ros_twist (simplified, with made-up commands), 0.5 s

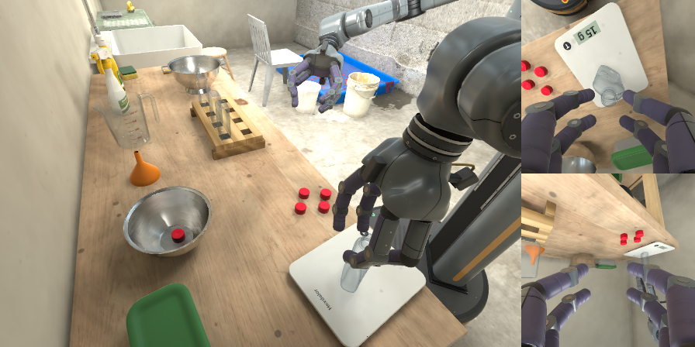R 555 189 174, 4 88 -47, -100 5 0, 57, tips 22 -39 176, 22 38 175, -22 38 176, -22 -38 176. L 386 579 148, 16 7 -99, -40 92 0, 41, tips 22 30 176, 22 -30 176, -22 -28 175, -22 28 175. Camera 454 852 490, 25 -70 -67, -94 -35 2

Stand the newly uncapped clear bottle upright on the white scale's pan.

right_twist: {linear: {x: 0.000, y: 0.000, z: 0.000}, angular: {x: 0.00, y: 0.00, z: 0.00}}
right_gripper: {position: 0.058}
right_thumb: {thumb_x: 0.000, thumb_y: 0.000, thumb_z: 0.000}
right_index: {index_x: 0.000, index_y: 0.000, index_z: 0.000}
right_middle: {middle_x: 0.000, middle_y: 0.000, middle_z: 0.000}
right_ring: {ring_x: 0.000, ring_y: 0.000, ring_z: 0.000}
left_twist: {linear: {x: 0.001, y: 0.001, z: 0.097}, angular: {x: 0.00, y: 0.00, z: 0.00}}
left_gripper: {position: 0.042}
left_thumb: {thumb_x: 0.000, thumb_y: 0.000, thumb_z: 0.000}
left_index: {index_x: 0.000, index_y: 0.000, index_z: 0.000}
left_middle: {middle_x: 0.000, middle_y: -0.002, middle_z: 0.001}
left_ring: {ring_x: 0.000, ring_y: 0.000, ring_z: 0.000}
